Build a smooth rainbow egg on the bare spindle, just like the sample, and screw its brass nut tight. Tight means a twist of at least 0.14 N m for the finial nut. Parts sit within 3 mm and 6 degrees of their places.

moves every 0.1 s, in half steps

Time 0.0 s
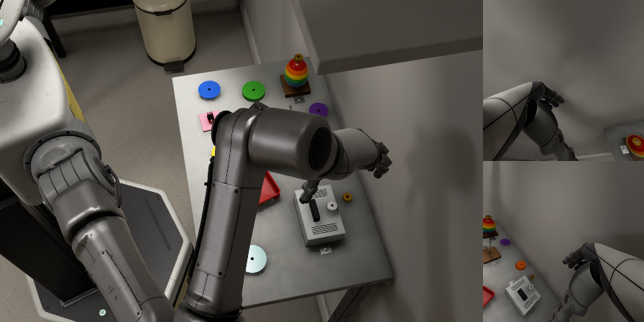C560 R537672341500600500588500548103t509490633i525612635m507613635r489613631e479674268 L529664471500600500412500452104t509510633i525388635m507387635r489387631e440647510

R496498501 L496498501
B496501500
B486505500
B472509500
B458513500
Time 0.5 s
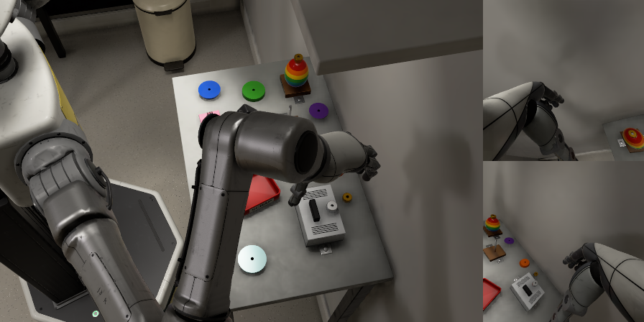C560 R530672340499600500588501548103t509490633i525612635m507613635r489613631e474675267 L522665470499600500412499452104t509510633i525388635m507387635r489387631e434647509

B448516500
B442519500
B441519500
B443518500
B450515500
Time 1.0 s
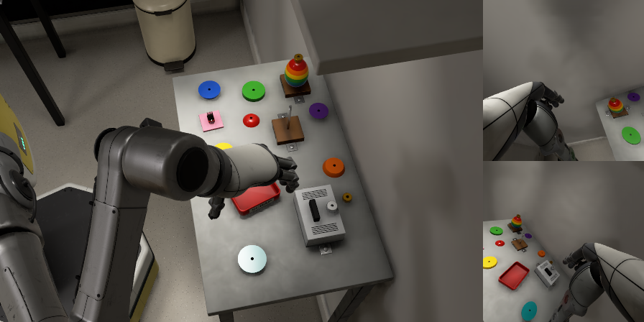C560 R499671334500600500588500548103t509490633i525612635m507613635r489613631e444674261 L491664464500600500412500452104t509510633i525388635m507387635r489387631e405647503

B460512500
B473508500
R503500501
hold
hold
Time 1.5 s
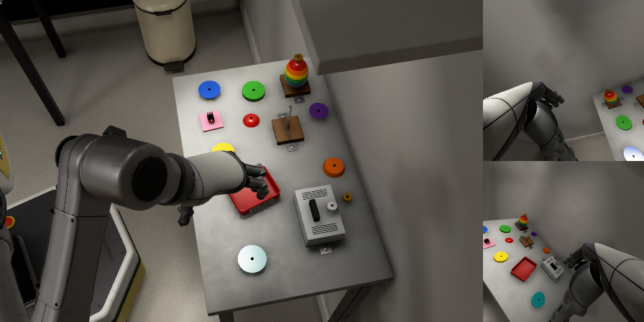C560 R491672332500600500588500548103t509490633i525612635m507613635r489613631e432674259 L483665462500600500412500452104t509510633i525388635m507387635r489387631e394647501

hold
hold
hold
hold
hold
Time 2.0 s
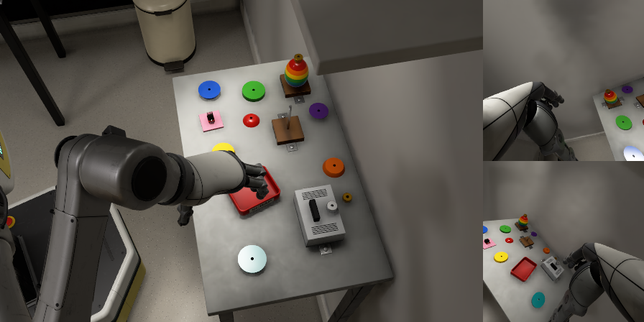C560 R490672332500600500588500548103t509490633i525612635m507613635r489613631e432674259 L482664462500600500412500452104t509510633i525388635m507387635r489387631e393647501

hold
hold
hold
hold
Rr500491501
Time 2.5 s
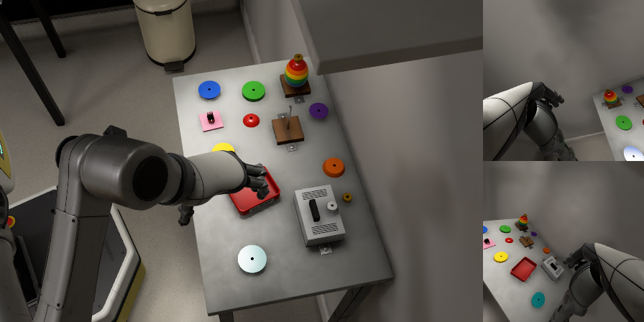C560 R491672332500600500588500548103t509490633i525612635m507613635r489613631e432674259 L483664462500600500412500452104t509510633i525388635m507387635r489387631e393647501

Rr499460495
Ri501500500r500434467
Rr500444446
Rr502473451
Rr501496473
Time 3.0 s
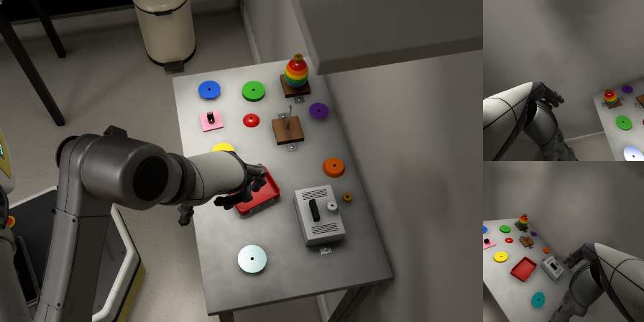C560 R491672332500600500588500548103t509490633i526612635m507613635r489543578e432674259 L483664462500600500412500452104t509510633i525388635m507387635r489387631e393647501

Rr501500490
Rr500500495
hold
R500502500501502502500
R503508503504506505500e505504503
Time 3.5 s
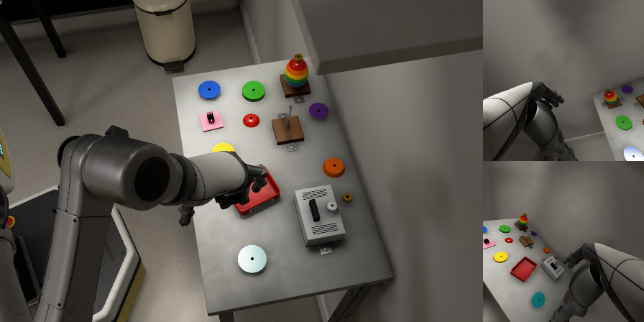C560 R491672332499600500588501547103t509490633i526612635m507613635r489543571e432674259 L483664462500600500412500452104t509510633i525388635m507387635r489387631e393647501

R508516506504512507500e513510506
R515524506506516511500e518514509
R518532511507520515500e520518510
R522538516510522518500e526522514
R524544521508526518500e532520521
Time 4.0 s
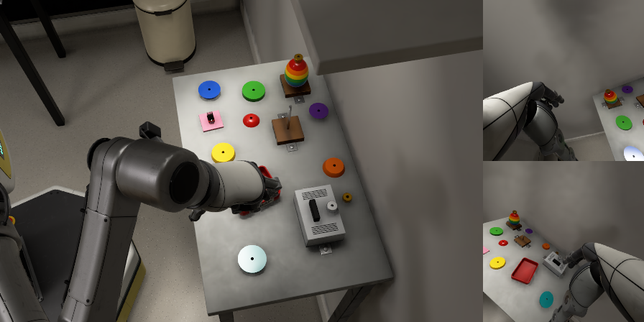C560 R496680335487599508594510532103t509490633i526612635m507613635r489543571e437678261 L483664462500600500412500452104t509510633i525388635m507387635r489387631e393647501

R526548527507530521500e539518527
R527554537507532521500e542524530
R530556545505534521500e550520540
R529556554501534521500e553520545
R527556561498536520500e556512553
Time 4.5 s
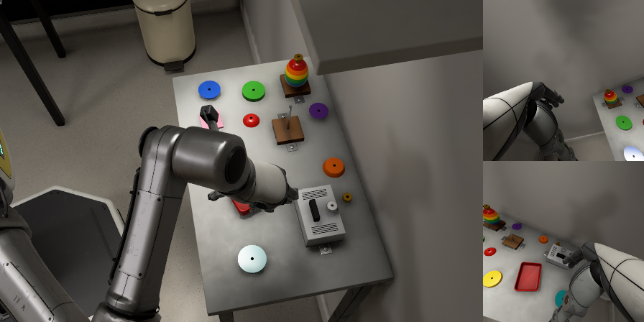C560 R503695346471594518596529504103t509490633i526612635m507613635r489543571e448683270 L483664462500600500412500452104t509510633i525388635m507387635r489387631e393647501

R525554568495538516500e555502557
R524550570492538513500e555498562
R520544571488536508500e555490568
R517540568484536503500e552484571
R515532564482536498500e544474567
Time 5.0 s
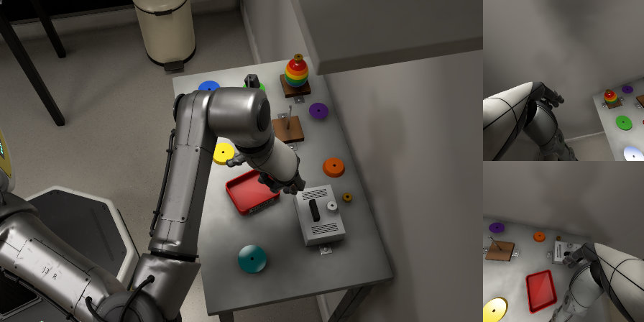C560 R509707364468593518588536470103t509490633i526612635m507613635r489543571e461681285 L483664462500600500412500452104t509510633i525388635m507387635r489387631e393647501

R515524558481536494500e540472569
R515516550481534487500e534462569
R515510544480532484500e528460564
R512502536481530481500e522458560
R512496528483526480500e519462557
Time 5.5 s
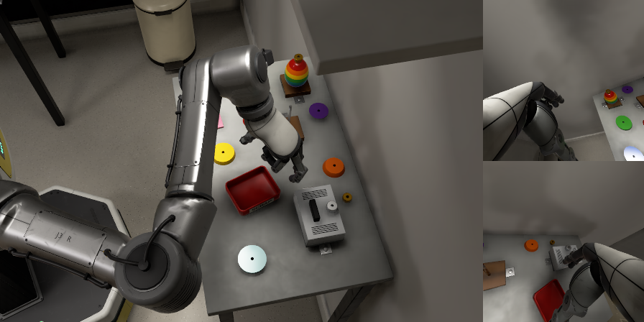C560 R514711375484598509578519440103t509490633i526612635m507613635r489543571e469671302 L483664462500600500412500452104t509510633i525388635m507387635r489387631e393647501

R511492520483524480500e513462551
R511488515485520482500e509464545
R510486509490516482500e506470536
R506488506492512484500e505480528
R503490503494510487500e503484522
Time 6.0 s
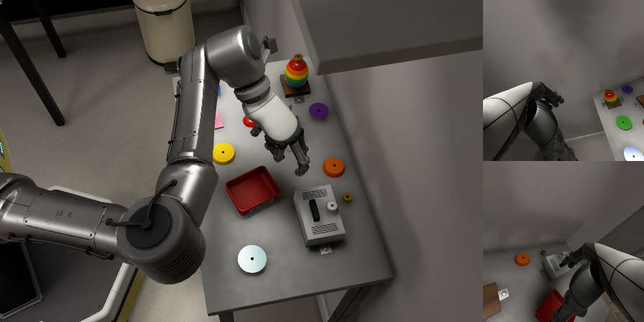C560 R518709377499600500569501428103t509490633i526612635m507613635r489543571e471662311 L483664462500600500412500452104t509510633i525388635m507387635r489387631e393647501

R501494502
hold
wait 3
R496496501
R494494502
hold
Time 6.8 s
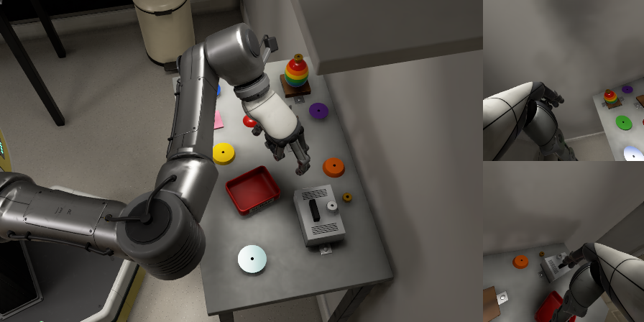C560 R518708377501600499568499427103t509490633i526612635m507613635r489543571e471661312 L483664462500600500412500452104t509510633i525388635m507387635r489387631e393647501

hold
hold
R504498513t501505501i500496501m500497500e503488522
R512498530t501508501i500493501m500493500e506482538
R524496551t502511500i500490500m500490500e508472561
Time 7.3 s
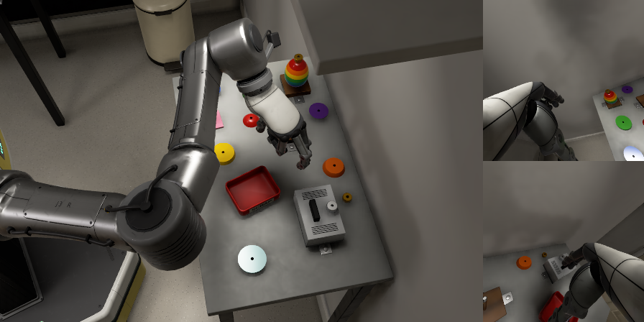C560 R520708381500600499568499427094t510496634i526606636m506608635r489543571e471659315 L483664462500600500412500452104t509510633i525388635m507387635r489387631e393647501

R532496563t502510500i500490500m500490500e507466578
R543496578499500498500t502510500i500491499m500490500e504460600
R548496587t502509500i500491500m500489500e504470613
R550494593t502510500i500490500m500489500e506494618
R551494595t501504500i500495500m500490500e507516620
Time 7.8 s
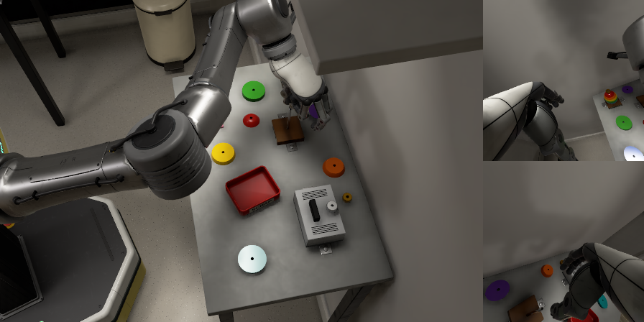C560 R532707402500600498568499427063t512512634i526590636m506591635r489543571e472651339 L483664462500600500412500452104t509510633i525388635m507387635r489387631e393647501

R551498595t501504500i500496500m500495500e502528624
R550502591t500501500i500499500m501500500
R541520579t500509499i500495499m500497499r500500499
R531542561501500496500t500501500i500499500m500499500r500500501
R518566534t500502500i500498500m500498500r500500501
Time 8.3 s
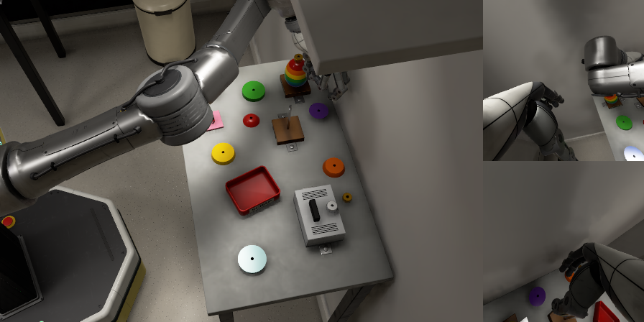C560 R544713422500600498568499426053t513517634i526587635m507586635r489543571e471660367 L483664463500600500412500452104t509510633i525388635m507387635r489387631e393647501

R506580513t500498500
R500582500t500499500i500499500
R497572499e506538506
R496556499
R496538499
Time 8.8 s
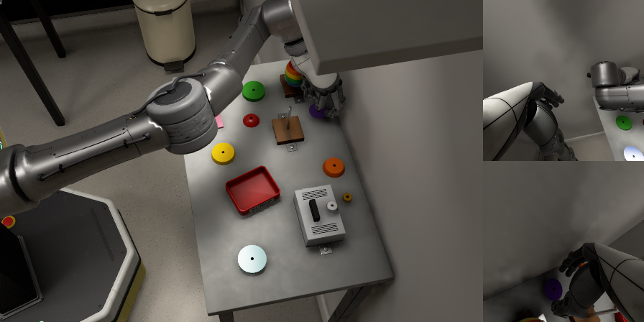C560 R544731423501600498568498427054t513515634i526586635m507586635r489543572e473670369 L483664462500600500412500452104t509510633i525388635m507387635r489387631e393647501

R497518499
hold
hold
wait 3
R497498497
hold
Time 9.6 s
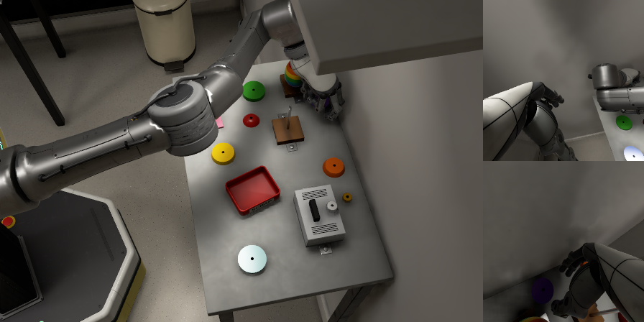C560 R544733422501600499568498427054t513515634i526586635m507586635r489543572e473671369 L483664462500600500412500452104t509510633i525388635m507387635r489387631e393647501

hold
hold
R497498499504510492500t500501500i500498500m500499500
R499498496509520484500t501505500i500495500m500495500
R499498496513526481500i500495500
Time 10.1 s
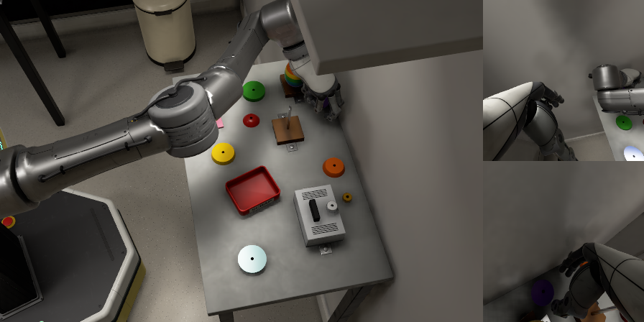C560 R545733422506600501563497422051t513517634i526584635m507584635r489543572e474671368 L483664463500600500412500452104t509510633i525388635m507387635r489387631e393647501

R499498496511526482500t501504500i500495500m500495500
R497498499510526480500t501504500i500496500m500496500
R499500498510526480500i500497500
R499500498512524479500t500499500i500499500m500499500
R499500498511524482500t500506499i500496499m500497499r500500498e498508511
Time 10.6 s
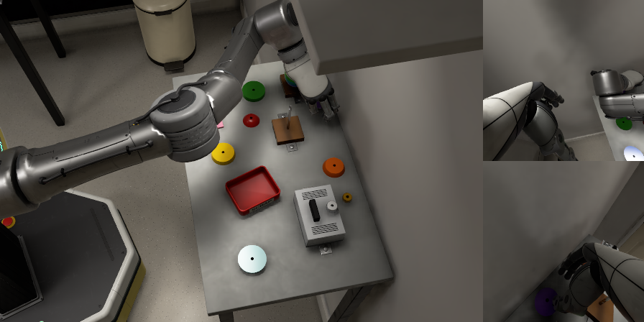C560 R546733422525597508543496410040t514522634i526578635m507578635r489543572e474673366 L483664463500600500412500452104t509510633i525388635m507387635r489387631e393647501

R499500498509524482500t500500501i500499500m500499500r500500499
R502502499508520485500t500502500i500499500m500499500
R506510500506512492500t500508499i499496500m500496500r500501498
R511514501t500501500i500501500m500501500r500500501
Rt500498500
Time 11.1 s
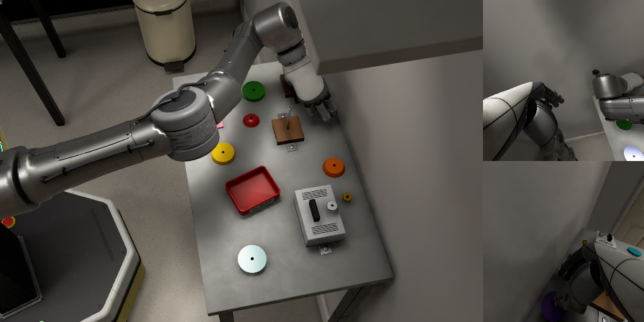C560 R548735422536593509529498404030t515528633i525574635m507575635r489544570e474675369 L483664462500600500412500452104t509510633i525388635m507387635r489387631e393647501

R500502500
hold
hold
hold
R496500499
R494502502
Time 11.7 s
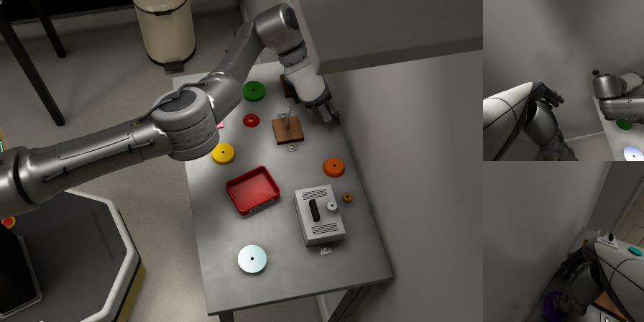C560 R548735422536593509530498404038t514524634i526578635m507578635r489543571e474675369 L483664462500600500412500452104t509510633i525388635m507387635r489387631e393647501

R494504502
hold
R496504499
R497504499t500499501
R497498499
hold
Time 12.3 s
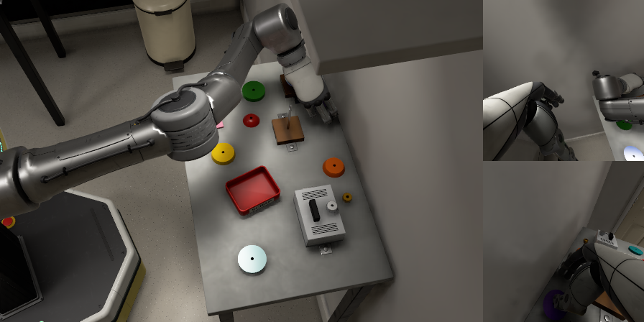C560 R548736423536593510530499404037t514524634i526578635m507578635r489543571e474676369 L482664462500600500412500452104t509510633i525388635m507387635r489387631e393647501

hold
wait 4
R497502499t500498500
R497502491499496503500
R496502482497492505500
R496502476497490510500
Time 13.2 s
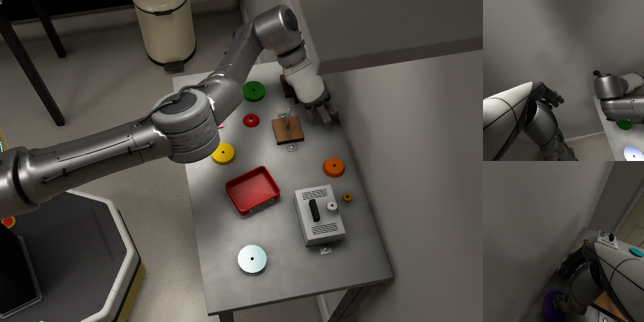C560 R548736421534594510532498405039t514523634i526578635m507578635r489543571e475675367 L482664463500600500412500452104t509510633i525388635m507387635r489387631e393647501

R496502476495490510500
R498502475495490510500
R497502478495488510500t500501500
R498502475495488510500t500502500
R498502475495490510500
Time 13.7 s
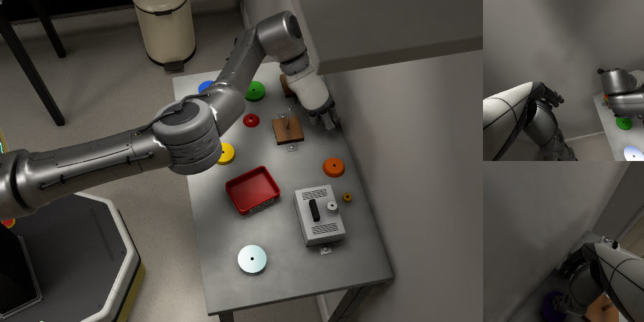C560 R547736416525596510541499409039t514522634i526578635m507578635r489543571e476673360 L482664463500600500412500452104t509510633i525388635m507387635r489387631e393647501

R496502476494490508500
R497500480494492508500t500502500
R497498486496494506500t500502500
R498496494
R496488501498498501500t500502500
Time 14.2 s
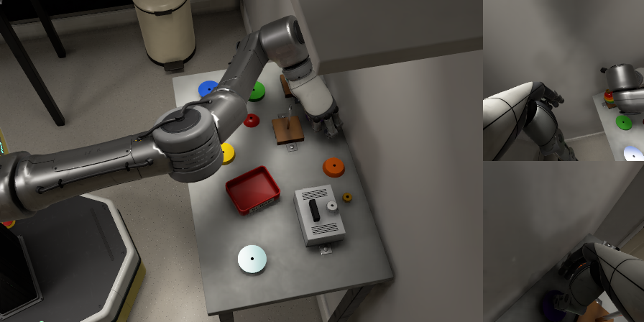C560 R547736412518598508547499411037t514524634i526578635m507578635r489543571e476672357 L483664462500600500412500452104t509510633i525388635m507387635r489387631e393647501

R494482506496496501500t500499500i500502500m500502500
R491484510494486506500t499494500i500506500m500505500
R488494515491476511500t499491500i500508500m500508500
R489498516490472514500
R491498516490470514500
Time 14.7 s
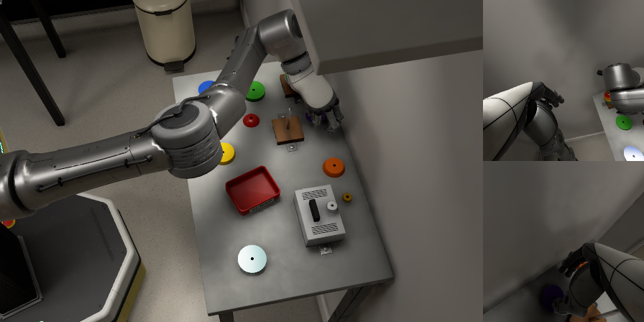C560 R545734415511599505559497419052t513517634i526585635m507585635r489543571e476671358 L483664462500600500412500452104t509510633i525388635m507387635r489387631e393647501

R491498516490470514500e496494518
R491498516489474512500e494498521
R491496511494484506500
R495498504499494503500
hold
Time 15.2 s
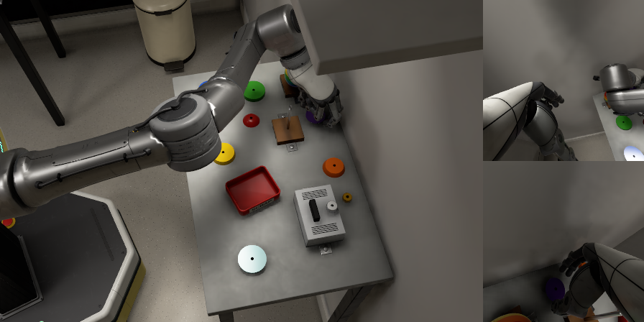C560 R543734418502600499573498431054t513516634i526586635m507586635r489543571e475669360 L483664463500600500412500452104t509510633i525388635m507387635r489387631e393647501

hold
R497500499
R497502499
R498506501
R497508503
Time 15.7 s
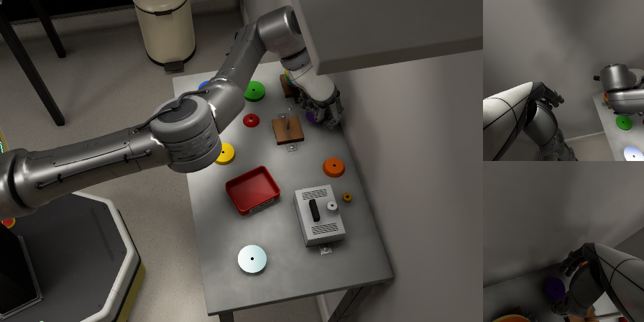C560 R543735418502600499572498431054t513516634i526586635m507586635r489543571e475670360 L483664462500600500412500452104t509510633i525388635m507387635r489387631e393647501

R497510503
R498508501
R497508499
R497508499
R496508499
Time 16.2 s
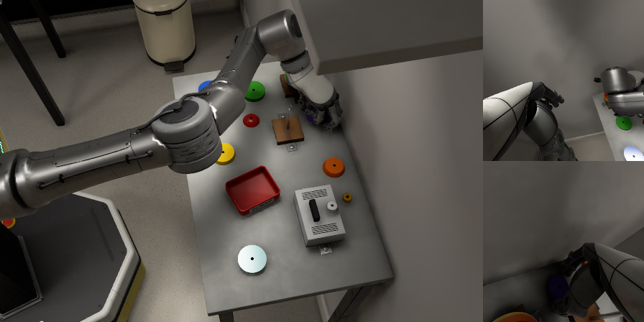C560 R543738418502600499572498431054t513516634i526586635m507586635r489543571e476672361 L483664462500600500412500452104t509510633i525388635m507387635r489387631e393647501

hold
R497502499
R497502499
hold
R498504501
hold
R497498499
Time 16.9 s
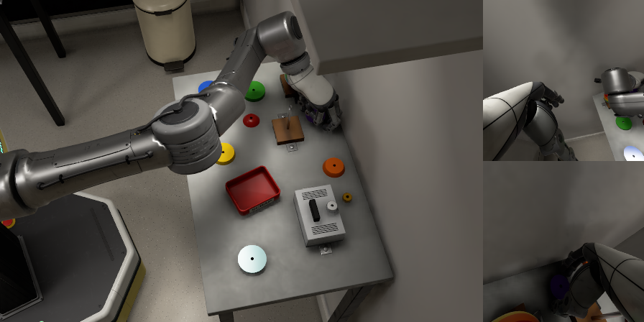C560 R543738418502600500572499431054t513516634i526586635m507586635r489543571e476672361 L482664462500600500412500452104t509510633i525388635m507387635r489387631e393647501

hold
hold
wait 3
R496496501
R497494503t501504500i500498500m500499500
Rt501507500i500495500m500495500
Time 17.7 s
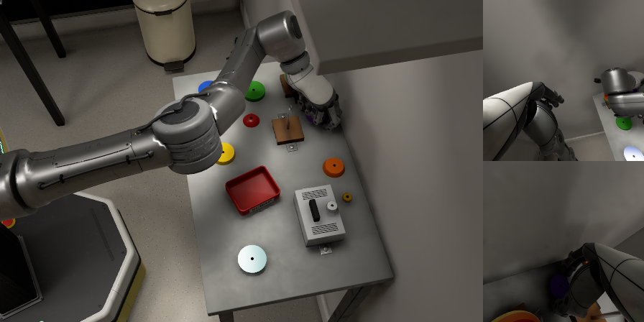C560 R543738419502600499572498431053t513516634i526586635m507586635r489543571e476672361 L483664462500600500412500452104t509510633i525388635m507387635r489387631e393647501

R496496501501500502500
Rt501505500i500495500m500495500
Ri500495500m500496500
Rt500499500i500501500m500500501
Rt500505499i500499500m500499500r500500499
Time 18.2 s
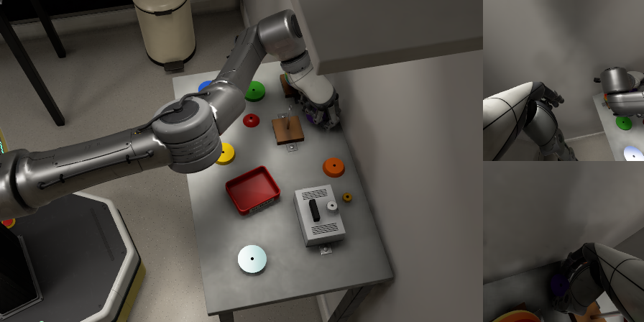C560 R543738419501600500572499431043t514521634i526580635m507581636r489543571e476672361 L483664462500600500412500452104t509510633i525388635m507387635r489387631e393647501

Rt500506499r500500497
Rt501507499i499497500m500497499
Rt500505499r500500497
Rt500505499i499496499m500496499r500500497
Rt500505499r500500497
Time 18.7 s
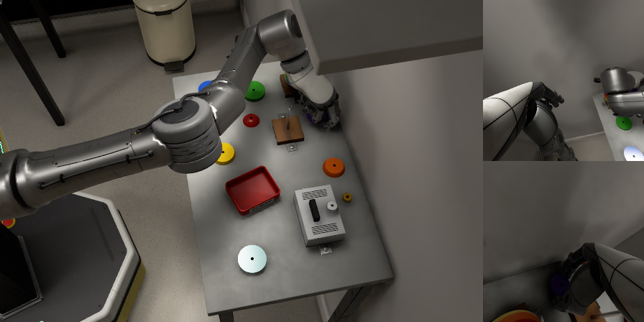C560 R543738419501600500572499431041t514522634i525580635m507581635r489543567e476672361 L483664462500600500412500452104t509510633i525388635m507387635r489387631e393647501

Rt500505499r500501497
R497496499
R497482499t500506499i500498500
R496466499t500506499m500498499r500501499
R493446498
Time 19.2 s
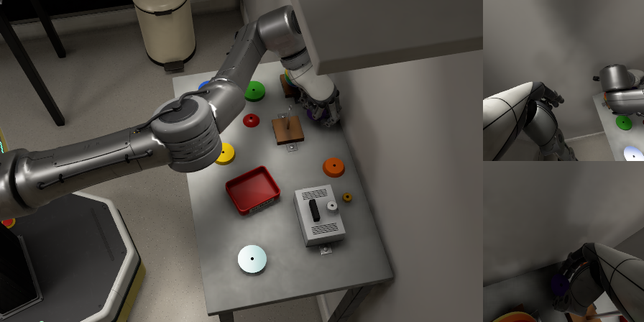C560 R543734419501600500572499431041t514522634i525580635m507581635r489545564e475671361 L483664462500600500412500452104t509510633i525388635m507387635r489387631e393647501

R487432494499498498500
R482430489500490500500
R477436487498480501500
R473442484498470501500e497458453
R471442484500464500500
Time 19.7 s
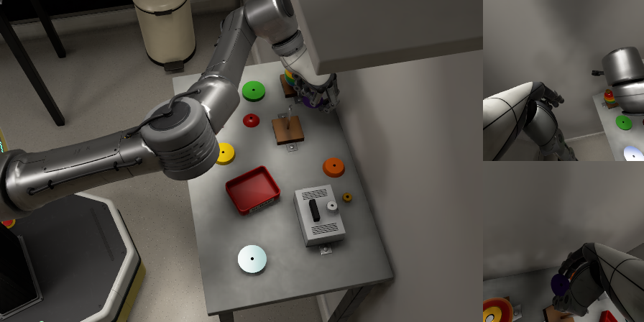C560 R538718416502600499583498444041t514522634i526580635m507581635r489545564e475661352 L483664462500600500412500452104t509510633i525388635m507387635r489387631e393647501

R469444483501464502500
R469444483501464502500t500506500m500497500
R470444485501462502500t500506500
R470442485500462500500t500506500
R470444485500464500500t500505499
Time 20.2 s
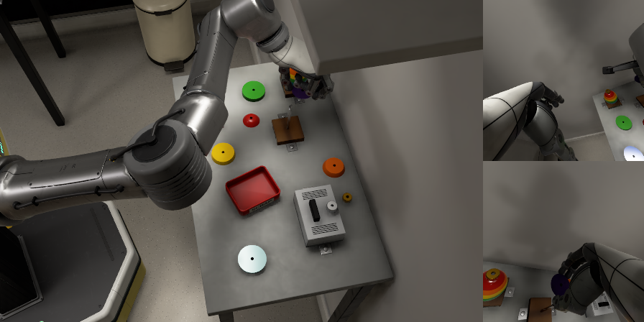C560 R531704412502600499596498474041t514523634i526580635m507581635r489545564e473652335 L483664462500600500412500452104t509510633i525388635m507387635r489387631e393647501

R471450484501466502500t500505499
R471468484501468502500t500505499e487484456
R474490486500472500500t500506499
R482514491500474500500t500506499
R490530497501476502500t500506499
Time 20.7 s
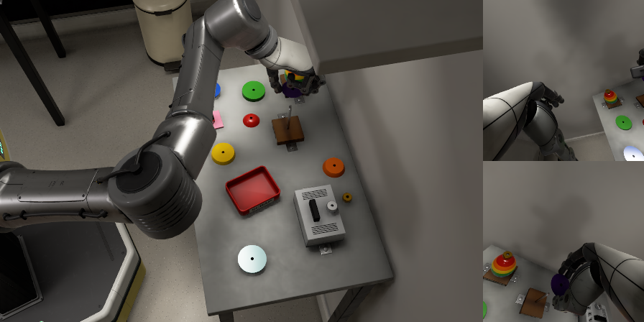C560 R525701409502600500600498500041t514523634i526580635m507581635r489545564e470649323 L483664462500600500412500452104t509510633i525388635m507387635r489387631e393647501

R496540499501476502500t499505499
R498540501500476500500t499505499
R497534499500478500500t499505499
R496528499500482500500t499506499
R496516501502490499500t499506499
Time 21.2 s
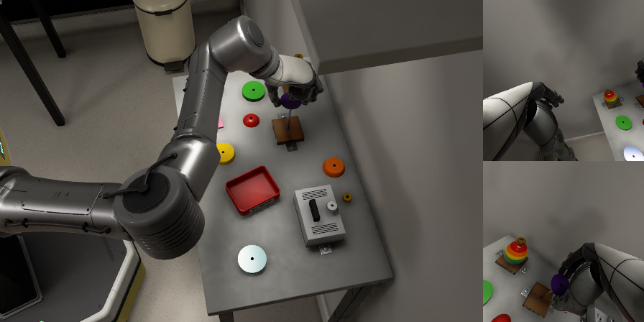C560 R525710408501600500598499518041t514522634i526580635m507581635r489545564e471655318 L483664462500600500412500452104t509510633i525388635m507387635r489387631e393647501

Rt499506499
Rt499506499
R497496499500500500500t499506499
Rt499506499
Rt499506499
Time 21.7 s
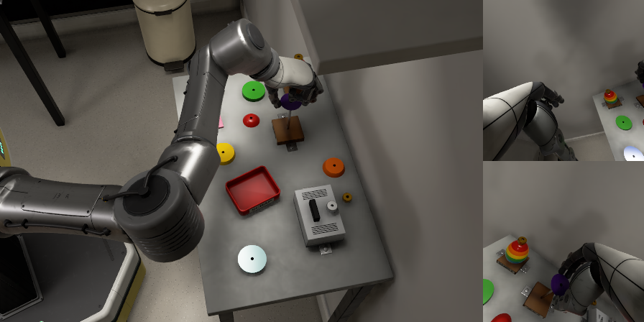C560 R525710408501600501598499519041t514523634i526580635m507581635r489545564e471655317 L483664462500600500412500452104t509510633i525388635m507387635r489387631e393647501

R496498501t499506499
Rt499506499m500497499
R497498503t499505499i500498500
R497498503t499505499
R497498503t499506499
Rt499506499
R498498501t499506499
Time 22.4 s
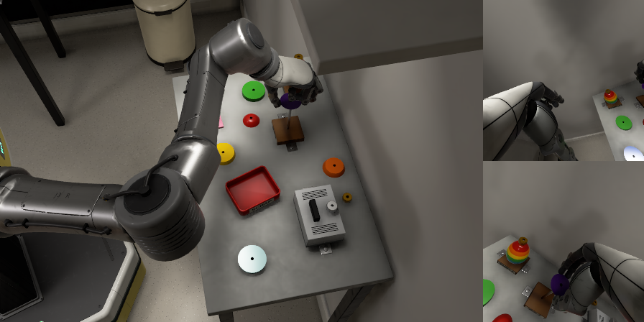C560 R525711409501600501598499519041t514522634i526580636m507581635r489545564e471655318 L483664462500600500412500452104t509510633i525388635m507387635r489387631e393647501

Rt499506499
Rt499506499
R497500499t499506499
R497502499t499505499
R497504499t499505499
R498506501t499505499
R498506501t499506499
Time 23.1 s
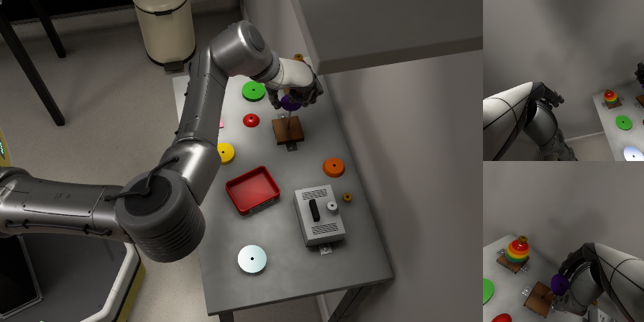C560 R525712409501600501598499519041t514522634i526580636m507581635r489545564e471656317 L483664462500600500412500452104t509510633i525388635m507387635r489387631e393647501

R496504501t499506499
Rt499506499
Rt499506499
Rt499505499
Rt499505499
Rt499505499
Rt499506499
R497496499t499506499
Rt499506499
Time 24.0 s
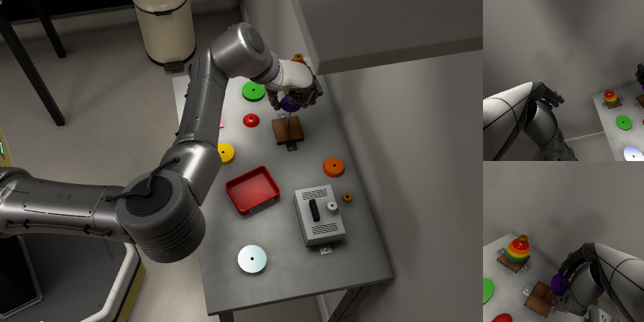C560 R525713409501600501598499519041t514522634i526580636m507581635r489545564e471657317 L483664462500600500412500452104t509510633i525388635m507387635r489387631e393647501

Rt499505499
Rt499505499
Rt499505499
R498500501t499505499
R498512501t499506499
R496528501t499506500
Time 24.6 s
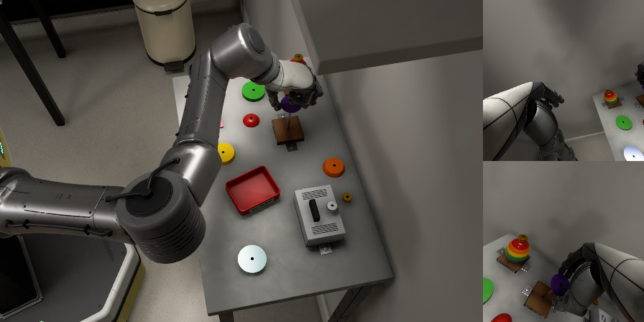C560 R525714409501600501598499519041t514522634i526580636m507581635r489545564e471657317 L483664462500600500412500452104t509510633i525388635m507387635r489387631e393647501

R496548501t499506500e509520508
R498562501t499505499e511528507
R498566501t499505499e511532509
R497564499t499506499e511534507
R496550501t499506499
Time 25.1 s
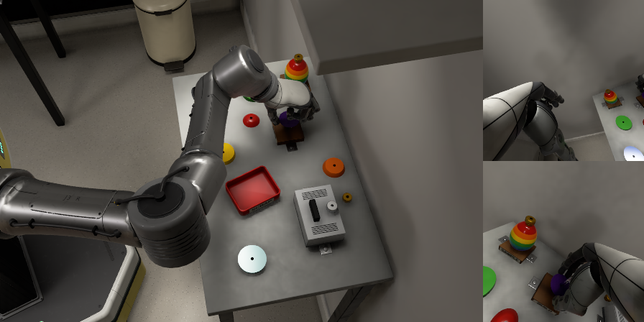C560 R525729409501600500598499519041t514522634i526580636m507581635r489545564e473663318 L483664462500600500412500452104t509510633i525388635m507387635r489387631e393647501

R496536501t499504499m500498499
R498518501t500501500i500499500m500499500
Rt500499500i500501500m500501500
hold
Rt500499500i500502500m500501500
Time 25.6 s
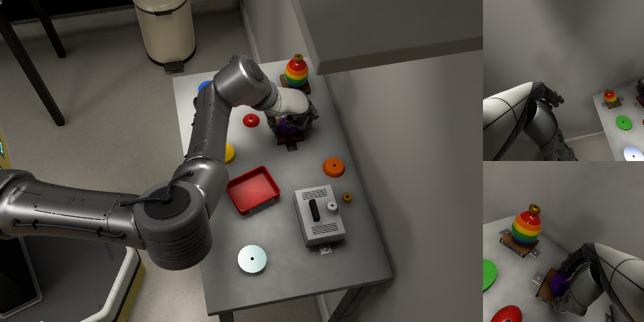C560 R525734409501600501598499519044t514521634i526581636m507582635r489545564e474666318 L483664462500600500412500452104t509510633i525388635m507387635r489387631e393647501

Rt500499500m500501500
Rt500497500i500503500m500503500
Rt499497500i500503500m500503500
Rt499497500i500503500r500499502
R496494499t500499500i500501500m499500500r500499505
